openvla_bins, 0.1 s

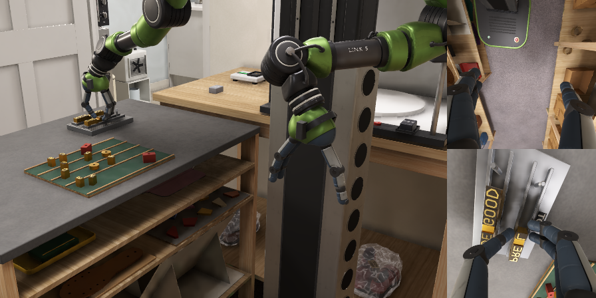R -416 -111 1657, 6 94 33, 97 2 -22, 22, tips 0 -20 145, 12 18 146, -12 19 147. L 160 67 931, -1 93 36, 73 25 -63, 126, tips 0 75 145, 12 -74 147, -12 -74 147. Base. Camera 533, 0 -93 -36

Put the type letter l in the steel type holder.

128 127 128 128 128 128 46 128 128 128 128 128 128 128 128 128 128 128 128 128 128 128 255 128 128 128 128 128 128 128 128 128 128 128 128
